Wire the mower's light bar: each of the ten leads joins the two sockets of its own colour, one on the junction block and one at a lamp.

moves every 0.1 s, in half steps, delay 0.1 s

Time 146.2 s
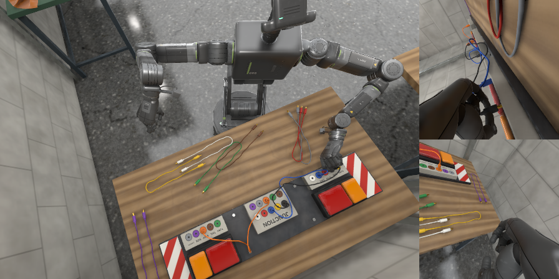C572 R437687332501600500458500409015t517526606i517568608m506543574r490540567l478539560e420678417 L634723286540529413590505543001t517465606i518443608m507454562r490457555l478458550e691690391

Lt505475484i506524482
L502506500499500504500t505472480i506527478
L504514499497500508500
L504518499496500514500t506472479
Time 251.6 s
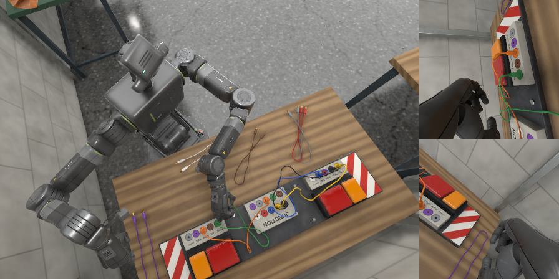C572 R423687216500600500545500411015t517526607i517568608m506543574r490540566l478539559e346678256 L514702246565570470539504592015t517475607i517432608m507456574r490459566l479461559e526681352

L539490511506466519500
L539492511505468521500
L541494513503468521500
L541496513503468521500
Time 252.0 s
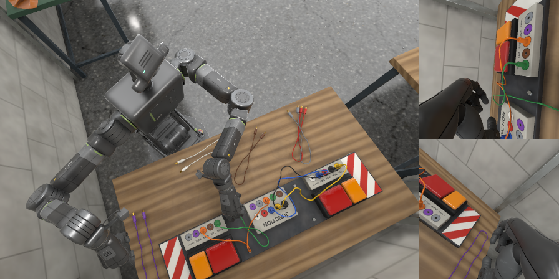C572 R423687216500600500545500411015t517526607i517568608m506543574r490540566l478539559e346678256 L522701248559580488515503599015t517475607i518432608m507456574r490459566l479461559e524679350

L541496513501468520500e495478495
L541496513499468522500e496470497
L544496516497466522500e498478500
L542498516497466520500
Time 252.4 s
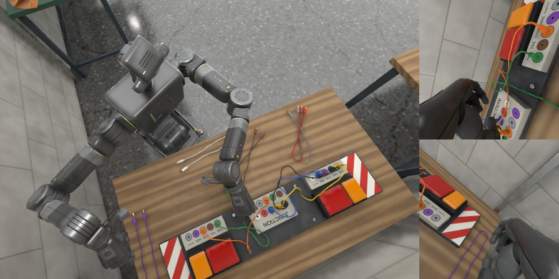C572 R423687216500600500545500411015t517526607i517568608m506543574r490540566l478539559e346678256 L530702251547589502492502600015t517475607i518432608m507456574r490459566l479461559e523675349

L542502516497468520500
L543502514495468522500
L544502516493466521500
L542504518491466519500
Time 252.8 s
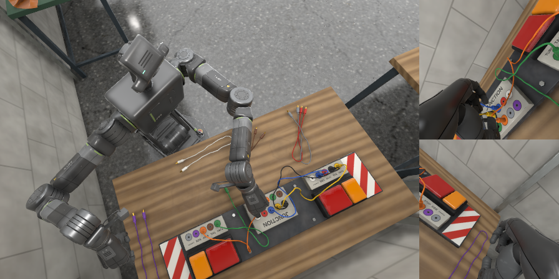C572 R423687216500600500545500411015t517526607i517568608m506543574r490540566l478539559e346678256 L538702254531595509468501595015t517475607i518432608m507456574r490459566l479461559e523674349

L542506518491468519500
L544508518489468519500
L544508518489468519500
L544510518488468517500
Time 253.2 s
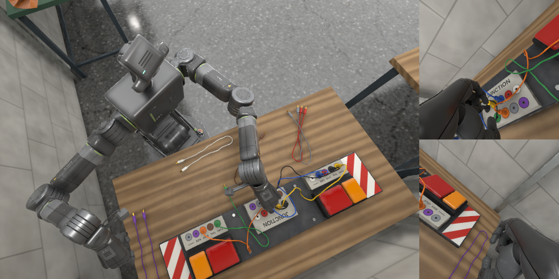C572 R423687216500600500545500411015t517526607i517568608m506543574r490540566l478539559e346678256 L546704257515599508446501584015t517475607i518432608m507456574r490459566l479461559e525676351

L542512518488468517500
L542516520486468514500
L542520520486468514500
L544528520486470512500
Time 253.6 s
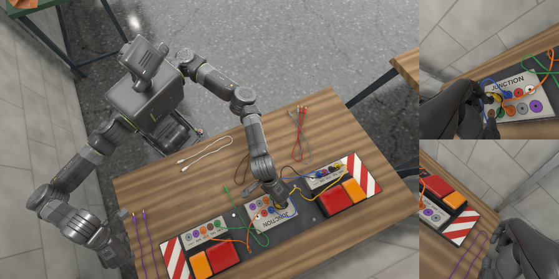C572 R423687216500600500545500411015t517526607i517568608m506543574r490540566l478539559e346678256 L556708260501600500426501568015t517475607i518432608m507456574r490459566l479461559e528680354

L544538520489476511500
L536552517493486505500e514526516
L527558512
L513540508
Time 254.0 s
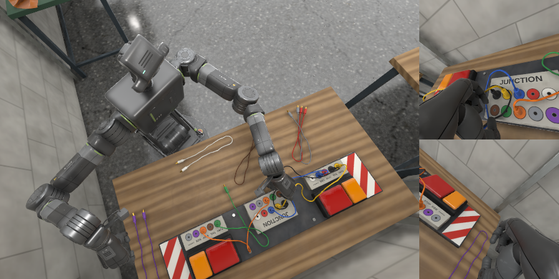C572 R423687216500600500545500411015t517526607i517568608m506543574r490540566l478539559e346678256 L563715263495600493417500556015t517475607i518432608m507456574r490459566l479461559e531684357

hold
Li499499500
L500498502
hold
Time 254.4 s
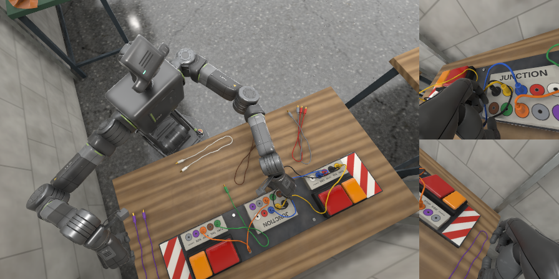C572 R423687216500600500545500411015t517526607i517568608m506543574r490540566l478539559e346678256 L565720264495600493417500556015t517475607i517432608m507456574r490459566l479461559e532686358

L500498502
L499500504
L499512504
L500524502
